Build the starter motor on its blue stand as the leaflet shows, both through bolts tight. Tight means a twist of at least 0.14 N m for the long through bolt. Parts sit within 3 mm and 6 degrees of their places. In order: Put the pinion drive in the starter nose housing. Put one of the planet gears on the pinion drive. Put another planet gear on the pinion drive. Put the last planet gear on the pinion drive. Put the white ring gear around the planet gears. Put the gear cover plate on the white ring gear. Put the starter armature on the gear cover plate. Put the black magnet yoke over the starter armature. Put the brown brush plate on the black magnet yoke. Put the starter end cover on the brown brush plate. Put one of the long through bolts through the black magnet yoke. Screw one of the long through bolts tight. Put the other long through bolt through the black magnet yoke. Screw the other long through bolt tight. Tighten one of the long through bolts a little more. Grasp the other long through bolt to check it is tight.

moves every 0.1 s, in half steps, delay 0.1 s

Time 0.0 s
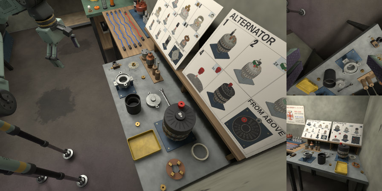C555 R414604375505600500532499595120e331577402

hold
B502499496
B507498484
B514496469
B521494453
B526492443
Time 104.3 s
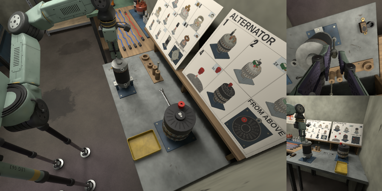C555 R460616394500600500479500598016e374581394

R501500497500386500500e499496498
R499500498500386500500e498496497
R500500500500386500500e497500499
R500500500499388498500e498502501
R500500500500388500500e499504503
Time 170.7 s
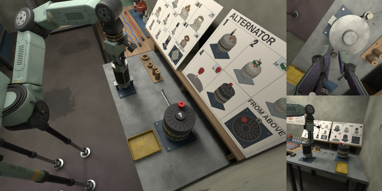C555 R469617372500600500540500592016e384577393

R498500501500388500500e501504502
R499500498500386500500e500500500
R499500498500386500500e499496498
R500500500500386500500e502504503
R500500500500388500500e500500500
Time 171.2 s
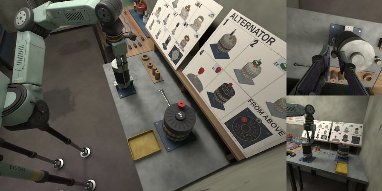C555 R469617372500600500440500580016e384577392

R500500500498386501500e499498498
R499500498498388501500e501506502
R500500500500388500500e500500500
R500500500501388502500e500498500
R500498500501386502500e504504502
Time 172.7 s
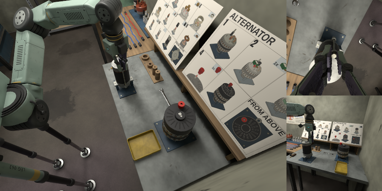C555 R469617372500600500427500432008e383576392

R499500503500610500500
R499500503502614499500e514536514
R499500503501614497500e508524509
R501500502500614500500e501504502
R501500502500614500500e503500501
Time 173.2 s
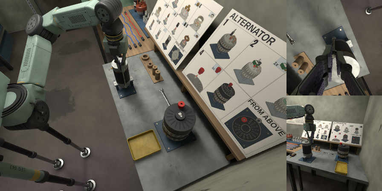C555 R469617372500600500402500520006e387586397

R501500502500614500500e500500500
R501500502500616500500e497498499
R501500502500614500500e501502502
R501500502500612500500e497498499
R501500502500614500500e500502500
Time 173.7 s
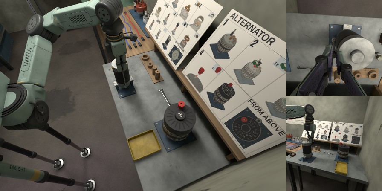C555 R469617372500600500468500595006e388586397

R501500502500614500500e500502500
R501500502499612498500e497498499
R500500500499612498500e498502501
R500500500500614500500e500498500
R500500500500614500500e503500501
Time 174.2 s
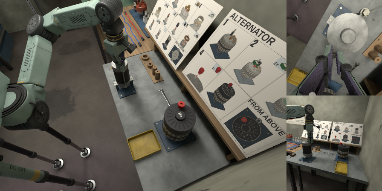C555 R469617372500600499565500576006e387586397

R498500501500616500500e500500500
R498500501502614499500e499498498
R498500501502612499500e500502500
R498500501500612500500e497498499
R498500501500598500510e501502502
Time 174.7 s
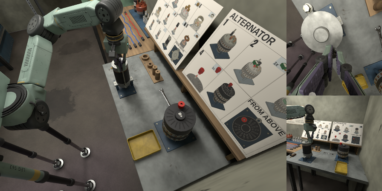C555 R470617372500600500598500480006e388586397

R499500503500524500500
R499500503501446502500
R500500500501404502500
R500500500500398500500e477452477
R498500501500398500500e485468484
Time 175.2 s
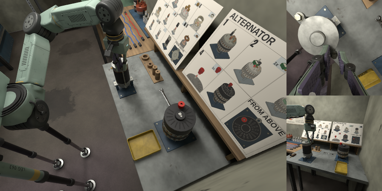C555 R469617372500600500598500479016e386581395

R498498501500396500500e492484491
R500500500500398500500e498502501
R500500500500396500500e498500501
R500500500500396500500e498502501
R498500501500398500500e498504501
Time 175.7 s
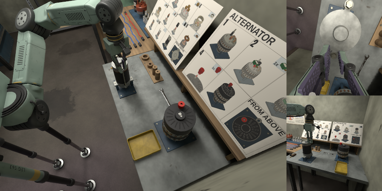C555 R469617372500600500575500567016e384577393

R498500501500398500500e497500499
R500500500500404500500e501506504
R500500500500438500500e504510507
hold
hold
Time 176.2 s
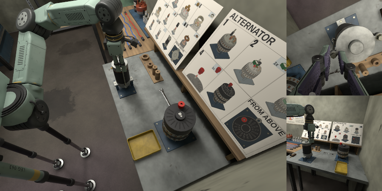C555 R469617372500600500502500600016e384578393

hold
R501500497502506499500
R501500497502512499483
R501500497500514500500
R500500500500514500500
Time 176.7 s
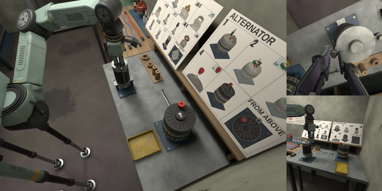C555 R469617372500600500504500600016e384579394

R500500500500516500500
R499500498500520500500
R499498498500530500500
R499498498500542500500
R499498498500548500500
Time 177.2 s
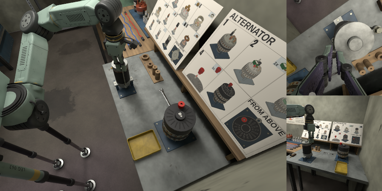C555 R469617372501600500522499598006e385581395

R499498498498548501500
R499498498498548501500
R499498498500548500500e506504501
R499498498500548500500e497490495
R499498498500548500500
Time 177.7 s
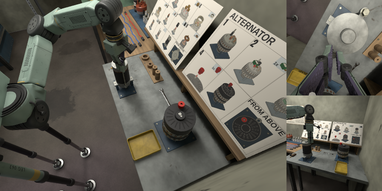C555 R469617372500600500561500579006e387586397

R499498498500548500500
R499498498500546500500e503502501
R499498498501536502500e497486495
R499498498501524502500e494484494
R499498498500518500500
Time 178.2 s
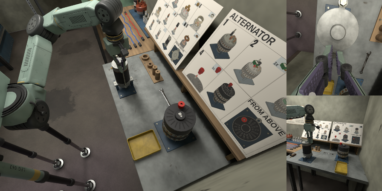C555 R469617372500600500587499549006e387585396

R499498498500516500500
R499498498498516501500
R499498498498516501500
R499498498500518500500
R499498498500518500500
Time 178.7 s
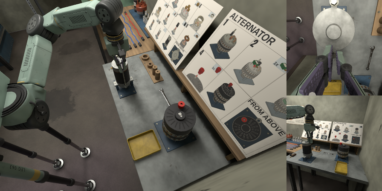C555 R470617372500600500593500536006e387585397

R500500500500494500500
hold
hold
hold
hold
R500500500500500500512
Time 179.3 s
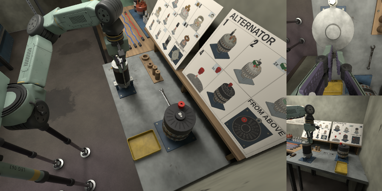C555 R470617372500600500594500535006e388586397

hold
hold
hold
hold
hold
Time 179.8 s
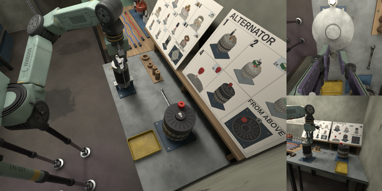C555 R470617372500600500594500535018e388586397

R498490504500498500500
R494468513500496500500
R485458536500492500500
R472466566500484500500
R465490585500478500503
R465512585500478500500e450500497
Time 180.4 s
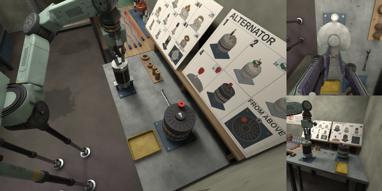C555 R466610380500600500591499541018e384583396

R474530565500484500500e454488492
R485538536501490502500e468496495
R494534513
R499518503
hold
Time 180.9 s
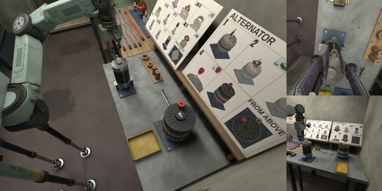C555 R461617394500600500585500553021e375584395

hold
R500502500500506500479
R500500500500514500500
R500500500500528500500
R500500500500540500500
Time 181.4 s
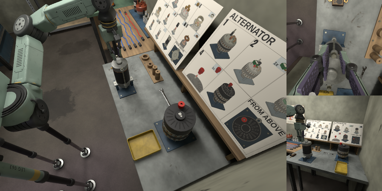C555 R461617394500600500588500547021e375585396

R500500500500546500500e499506503
R500500500500546500500e494488494
R499500498500546500500
R500500500500546500500
R500500500500548500500e503512505
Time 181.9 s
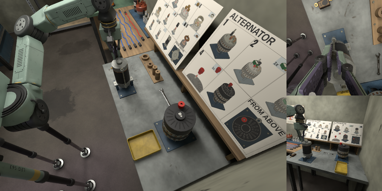C555 R461617394500600500600500506009e375585396

R500500500500548500500e497498499
R500500500500548500500e494486494
R500500500500548500500
R498500501500546500500
R498500501500546500500e503512505
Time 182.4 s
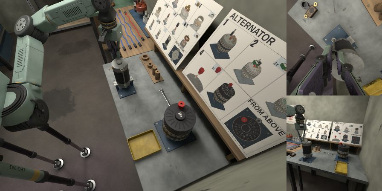C555 R461617394500600500593500463008e375585396

R500500500500548500500e495490496
R498500501500548500500e494488494
R498500501500548500500
R498500501503546501500
R498500501503546501500
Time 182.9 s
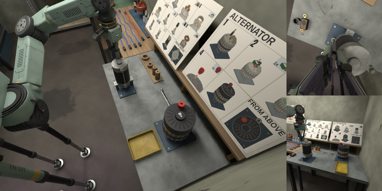C555 R461617394500600499568499427006e375586396

R498500501500546500500e499496498
R499500503500546500500e493484493
R499500503500546500500
R499500503500528500500
R499500503500510500500
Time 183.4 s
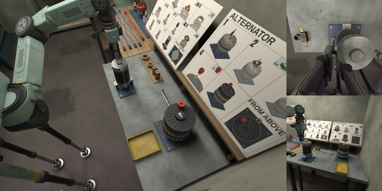C555 R461617393500600500534499406006e375586396

hold
hold
R501500502503506501500
R501500502503510501500
R501500502500506500500
R501500502500490500510
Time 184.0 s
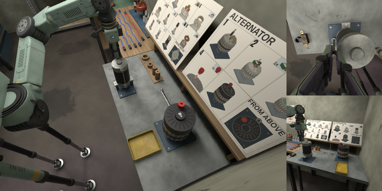C555 R461617393500600500529500404006e376587397

R501500502500450500500
R501500502500410500500e486462483
R500500500500390500500
R501500502500386500500e494484492
R501500502500390500500e498502501
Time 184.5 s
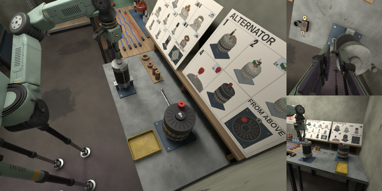C555 R461617394500600500575500434016e374581394

R501500502500388500500e498502501
R500500500500386500500e498502501
R500500500500388500500e497500499
R500500500500386500500e498502501
R498500501500386500500e496496498
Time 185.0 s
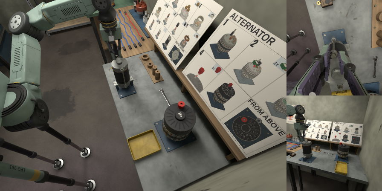C555 R461617394500600500596500529016e374581394

R500500500500386500500e498504501
R498500501500384500500e497500499
R500500500500386500500e498502501
R500500500500388500500e498502501
R500500500500386500500e500502500
